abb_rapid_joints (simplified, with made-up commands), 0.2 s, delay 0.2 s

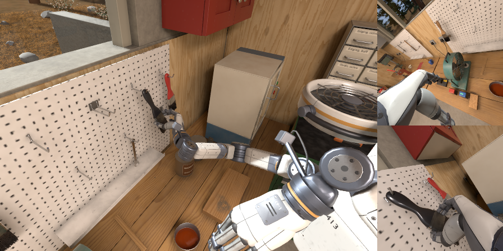R joints 35 58 -16 95 -28 -94 139, 471 -581 1301, 69 -70 -18, -66 -71 25, 45, tips 14 14 124, 23 74 125, 6 74 125, -11 43 56, -22 42 51. L joints 141 16 -88 89 103 -96 74, 384 -15 1407, 0 0 -100, -100 0 0, 96, tips 15 12 123, 21 -106 124, 4 -106 125, -13 -107 122, -28 -104 102. Torso joints 715. Camera 546 123 1809, -22 -76 -61, -97 23 5
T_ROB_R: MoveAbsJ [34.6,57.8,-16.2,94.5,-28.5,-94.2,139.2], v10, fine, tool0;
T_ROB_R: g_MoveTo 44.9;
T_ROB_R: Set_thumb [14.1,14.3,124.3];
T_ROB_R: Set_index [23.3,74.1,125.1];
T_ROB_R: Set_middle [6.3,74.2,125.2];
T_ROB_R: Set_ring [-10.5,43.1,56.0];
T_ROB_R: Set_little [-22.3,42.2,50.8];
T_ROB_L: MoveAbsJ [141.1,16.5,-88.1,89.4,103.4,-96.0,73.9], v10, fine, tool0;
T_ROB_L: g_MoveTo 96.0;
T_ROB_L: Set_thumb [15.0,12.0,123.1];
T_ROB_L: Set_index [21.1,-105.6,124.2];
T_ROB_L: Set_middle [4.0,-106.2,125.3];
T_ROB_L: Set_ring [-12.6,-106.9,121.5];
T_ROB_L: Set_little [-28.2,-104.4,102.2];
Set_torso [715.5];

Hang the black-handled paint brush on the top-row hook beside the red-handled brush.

T_ROB_R: MoveAbsJ [40.7,49.8,-19.0,83.6,-37.1,-89.9,150.4], v300, fine, tool0;
T_ROB_R: g_MoveTo 30.2;
T_ROB_R: Set_thumb [16.8,47.4,116.2];
T_ROB_R: Set_index [21.8,58.1,121.3];
T_ROB_R: Set_middle [6.0,57.8,120.1];
T_ROB_R: Set_ring [-10.7,43.3,55.9];
T_ROB_R: Set_little [-21.9,42.2,50.7];
